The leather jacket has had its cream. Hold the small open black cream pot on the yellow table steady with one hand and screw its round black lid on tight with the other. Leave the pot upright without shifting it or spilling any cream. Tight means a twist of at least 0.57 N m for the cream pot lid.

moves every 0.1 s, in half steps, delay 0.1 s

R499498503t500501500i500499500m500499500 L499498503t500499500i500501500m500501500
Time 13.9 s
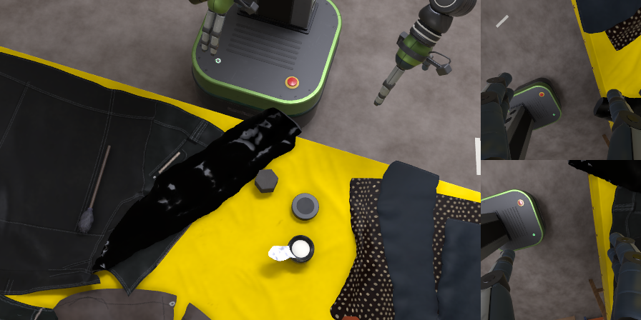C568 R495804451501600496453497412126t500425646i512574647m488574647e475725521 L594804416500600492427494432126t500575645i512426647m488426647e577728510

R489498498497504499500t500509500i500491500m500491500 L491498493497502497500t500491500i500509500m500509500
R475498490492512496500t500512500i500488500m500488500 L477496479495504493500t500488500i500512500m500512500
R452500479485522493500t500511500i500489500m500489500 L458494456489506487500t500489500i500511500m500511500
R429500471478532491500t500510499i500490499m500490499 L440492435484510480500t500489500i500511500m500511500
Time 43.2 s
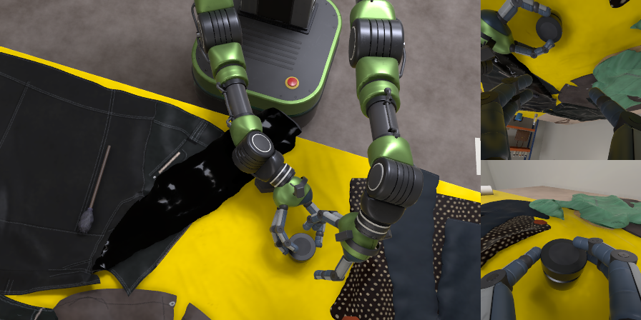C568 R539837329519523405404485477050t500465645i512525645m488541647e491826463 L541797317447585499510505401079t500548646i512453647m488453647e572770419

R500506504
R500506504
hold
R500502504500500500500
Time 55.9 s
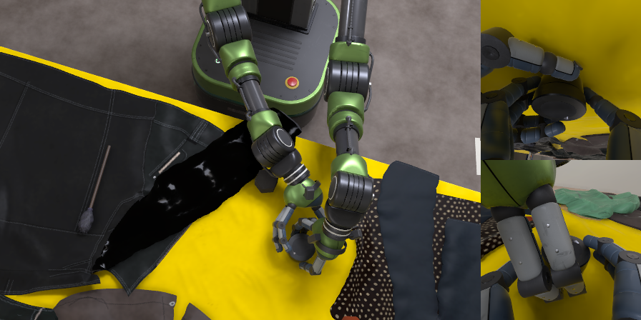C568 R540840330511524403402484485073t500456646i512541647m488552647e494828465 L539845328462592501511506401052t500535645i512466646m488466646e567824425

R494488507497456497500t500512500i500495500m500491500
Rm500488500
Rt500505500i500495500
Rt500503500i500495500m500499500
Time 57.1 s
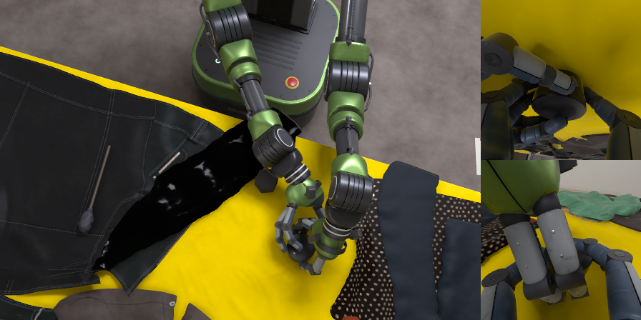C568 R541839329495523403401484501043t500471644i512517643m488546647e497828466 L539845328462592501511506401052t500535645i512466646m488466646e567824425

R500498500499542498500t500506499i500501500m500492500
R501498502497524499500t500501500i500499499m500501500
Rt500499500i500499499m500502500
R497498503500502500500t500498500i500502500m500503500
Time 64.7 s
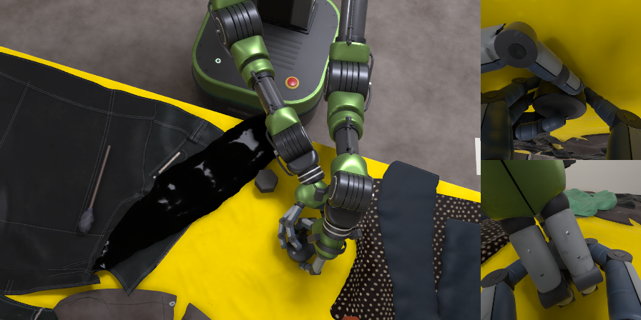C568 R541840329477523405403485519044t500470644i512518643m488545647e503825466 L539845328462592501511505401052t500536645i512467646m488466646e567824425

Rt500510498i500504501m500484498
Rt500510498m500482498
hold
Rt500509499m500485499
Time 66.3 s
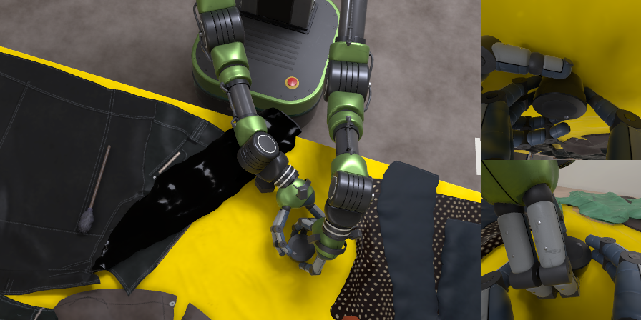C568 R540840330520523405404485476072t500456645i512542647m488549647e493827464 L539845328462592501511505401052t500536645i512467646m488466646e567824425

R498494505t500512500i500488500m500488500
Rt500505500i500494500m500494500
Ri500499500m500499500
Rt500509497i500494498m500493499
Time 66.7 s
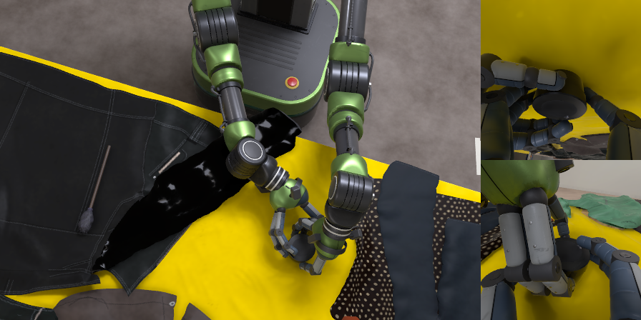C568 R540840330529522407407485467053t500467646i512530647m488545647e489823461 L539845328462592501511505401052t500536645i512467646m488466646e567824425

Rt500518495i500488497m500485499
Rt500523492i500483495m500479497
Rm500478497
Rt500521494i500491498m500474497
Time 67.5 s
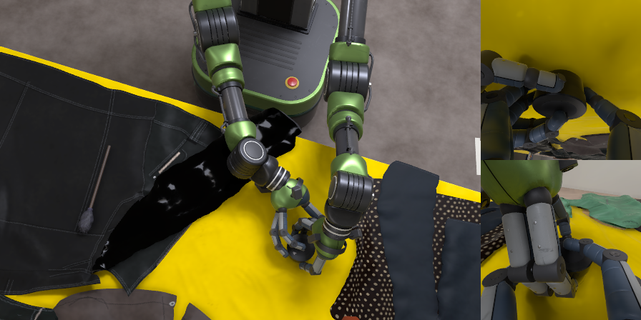C568 R541840330529522407407485467040t500472644i512512642m488547647e490822461 L539845328462592501511505401052t500536645i512467646m488466646e567824425

R497498503500512500500
R498498501501524502500
R501500502500534500500
R501500502500538500500
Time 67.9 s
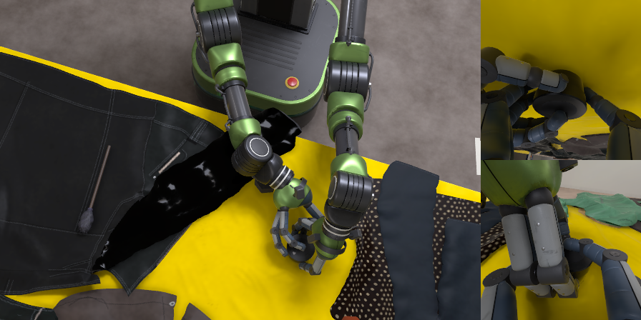C568 R541840330519523405404485477040t500472644i512512642m488547647e492826463 L539845328462592501511505401052t500536645i512467646m488466646e567824425

R502500499500540500500
R502498499500538500500
R500498500500532500500
R498498501500524500500
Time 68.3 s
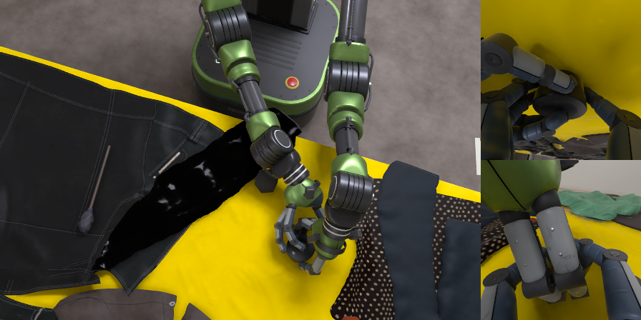C568 R541840329499523403401485498039t500473644i512512642m488548647e497828466 L539845328462592501510505401052t500536645i512467646m488466646e567824425

R498498501500518500500
R496500501500516500500t500516495m500471495
R496500501500516500500
R498498501498516501500
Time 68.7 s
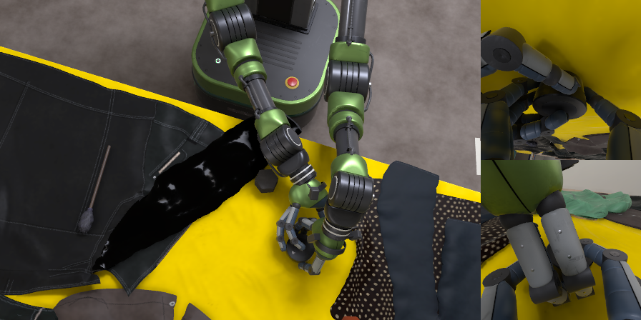C568 R541840329492523403401485504039t500473644i512512642m488548647e499827466 L539845328462592501509505401052t500536645i512467646m488466646e567824425

R499498503500498500500 L499498503500500500500
hold
hold
hold
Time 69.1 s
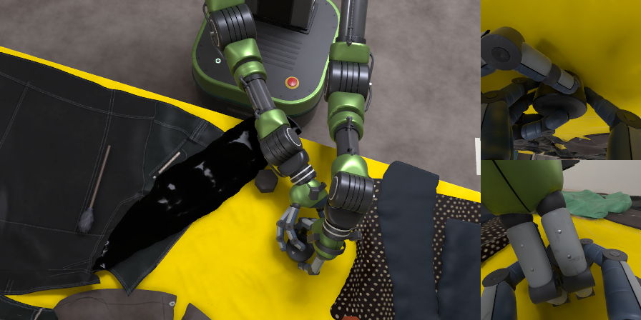C568 R541840329493523403401485503039t500474643i512512642m488548647e499827466 L538845328462592502507505400052t500536645i512467646m488466646e567823425

hold
R499498503500512500500
R499498503500520500500
R500498500500528500500
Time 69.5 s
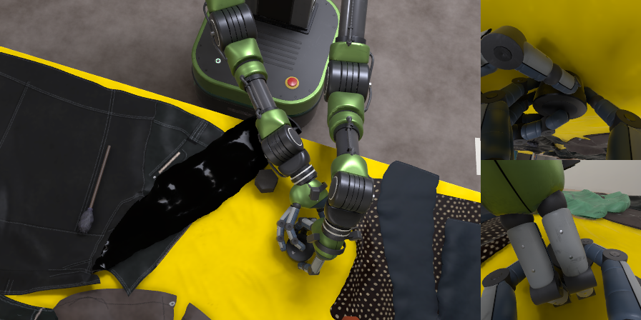C568 R541840329489523403401485508039t500474643i512512642m488548647e500827466 L538845328462592502508505400052t500536645i512467646m488466646e567823425

R500498500500528500500t500515497
R499496503498522501500
Li500516497
R497496503
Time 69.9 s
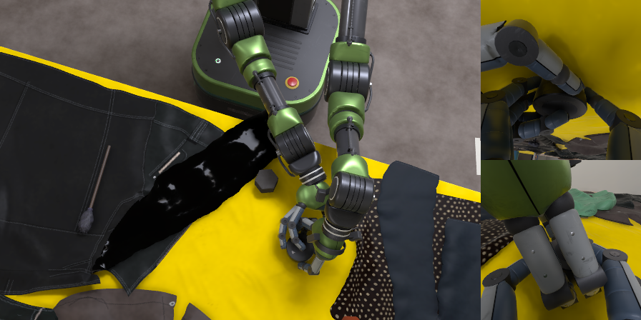C568 R541840329479522405403484518039t500474643i512512642m488548647e503823466 L539845328462592502507505400052t500536645i512467646m488467646e567823425

hold
hold
R495496504t500511498m500478498 L498496505t500482496i500513498m500515496
Rt500504500m500492500 L496496506t500494499i500504499m500505499
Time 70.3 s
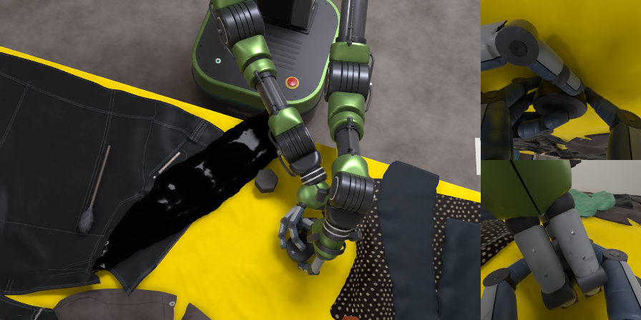C568 R541840329479522405403485518039t500474643i512512642m488549647e504823466 L539844329462592502506505400053t500536645i512467646m488467646e567823425

R493496505t500499500i500501500m500501500 L496496506t500501500i500499500m500499500
Rt500497500i500502500m500501500 Lt500502500i500498500m500498500
Rt500496500i500504501m500502500 Lt500503500i500496500m500497500
R500498504500502500500t500496500i500505501m500503500 Lt500503500i500495500m500496500
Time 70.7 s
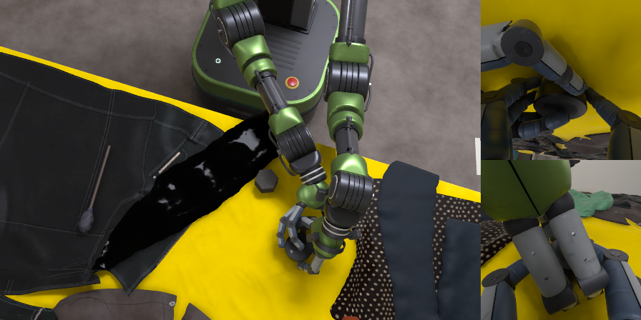C568 R541839329477522405403485520043t500472644i512513642m488551647e504824466 L538844329462592502508505400057t500539645i512465646m488465646e567824425

Rt500483501i500522503m500512499 Lt500510500i500488501m500488501
R500498504500498500500i500536503m500510500 L499496503t500508500m500486500
Rt500486501i500539501m500506499 Lm500486500
R497496503500498500500i500519501m500498500 Lm500496500
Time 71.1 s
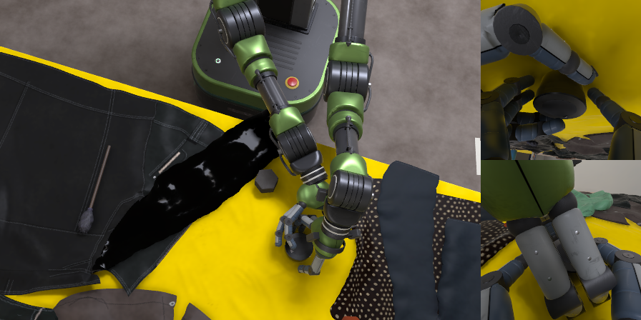C568 R541839329477522405403484519075t500457645i512538646m488561647e504824466 L538844329462592502509505401076t500547645i512455646m488453646e567824426

Ri500503500m500495499 Lm500501500
Ri500495501m500494500 L501494504
Rm500493500 L508480504
R498496507t500494500i500502500m500499500 L516460503
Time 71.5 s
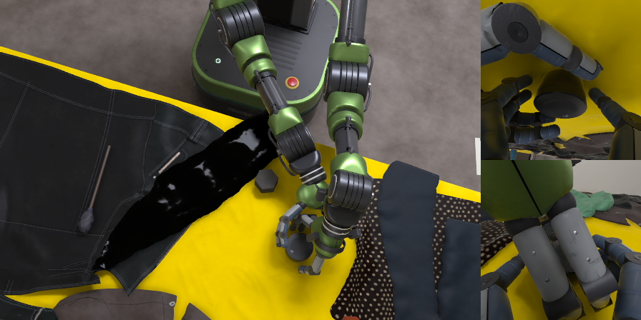C568 R541839329478522405403484519081t500453645i512547646m488555647e504824466 L539843329462592502509505401078t500548645i512453647m488452646e567824425

R503482520i500504500m500498500 L528430500m500501500
R508464540m500498500 L537406501
R514442567 L545386500
R519430593m500498500 L551378500
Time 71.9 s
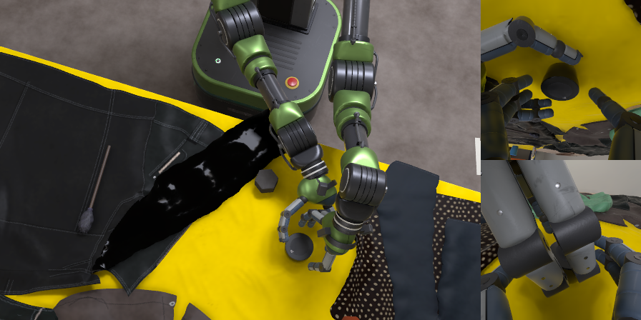C568 R542834334478523405403484519087t500448645i512551646m488552647e504832470 L545829329462592501509505401078t500548645i512453647m488453646e570816422

R522426611 L563378496
R521428616500500500500 L572384493
R520442599 L578398491
R514456574 L575414489
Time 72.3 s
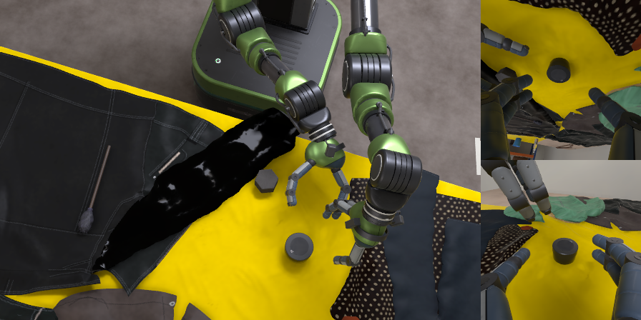C568 R546822353479523405403485518087t500448645i512551646m488552647e505844479 L557809327462592502509505401078t500548645i512453647m488453646e576800418

R507474542 L562434490
L544452492
R500494506 L522472496
L511488500
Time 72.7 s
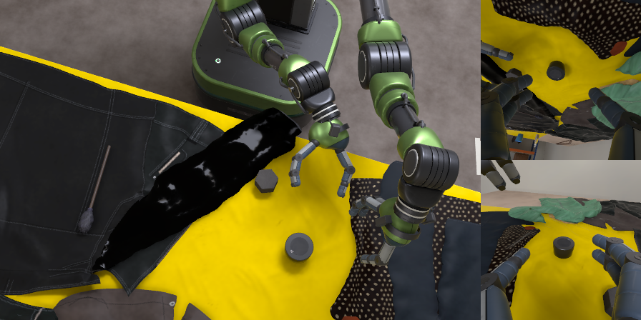C568 R547819358478523405403484518087t500448645i512551646m488552647e506846481 L565800325462592502509506401078t500548645i512453647m488453646e581790418

hold
hold
hold
hold
hold
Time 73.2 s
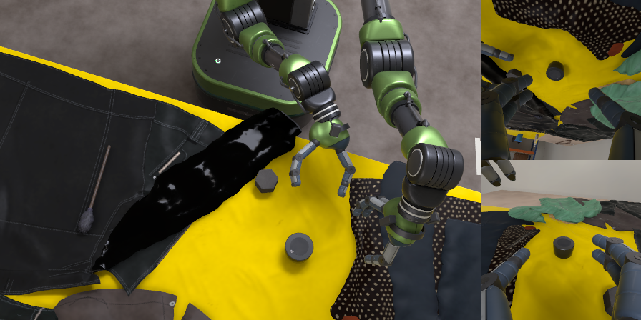C568 R547819358478523405403484518087t500448645i512551646m488552647e506846482 L566799325462592502509505401078t500548645i512453647m488453646e582788418

R499498503 L497496503
hold
hold
L498498505
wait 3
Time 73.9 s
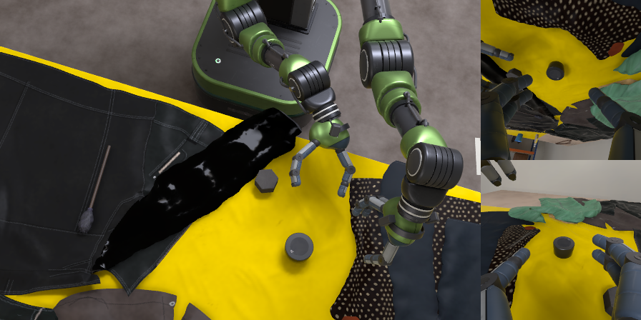C568 R547819358478523405403484518087t500448645i512551646m488552647e506846482 L566799325462592501509505401078t500548645i512453647m488453646e582788418

hold
hold
hold
hold
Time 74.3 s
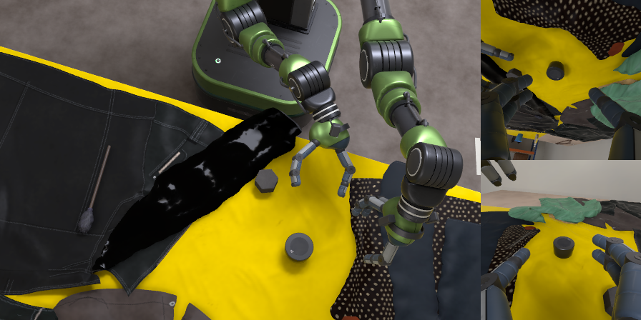C568 R547819358478523405403484518087t500448645i512551646m488552647e506846482 L566799325462592502509505401078t500548645i512453647m488453646e581788418

hold
hold
hold
hold
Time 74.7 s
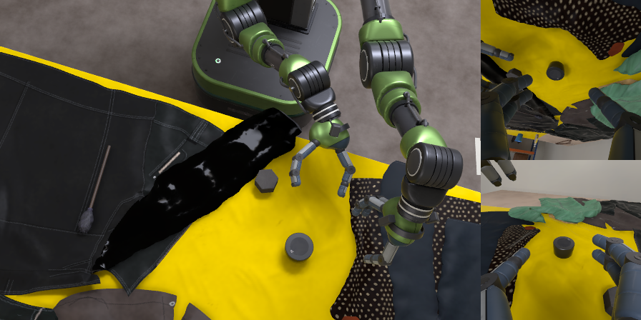C568 R547819358478523405403484518087t500448645i512551646m488552647e506846482 L566799325462592502509505401078t500548645i512453647m488453646e581788418

done
